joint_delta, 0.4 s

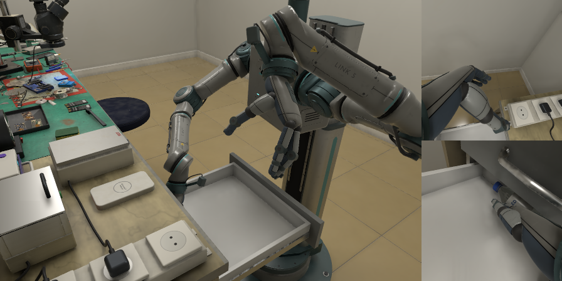R joints 57 16 95 83 34 64 -147, 486 128 542, -30 14 -94, 87 45 -21, 26, tips 56 104 74, 27 141 91, 5 149 97, -18 142 92, -40 121 81. L joints 146 86 71 126 2 162 -103, 433 391 987, 64 -7 -76, 26 -92 30, 93, tips 15 10 122, 21 -103 119, 4 -105 123, -13 -106 119, -28 -102 98. Torso joints 603. Camera 687 770 1276, -36 -78 -51, -91 42 0

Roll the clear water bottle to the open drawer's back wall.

R489543482604404532578501t500500500i500500500m499500500r500500500l500500500 L502499500499498504496500 T499
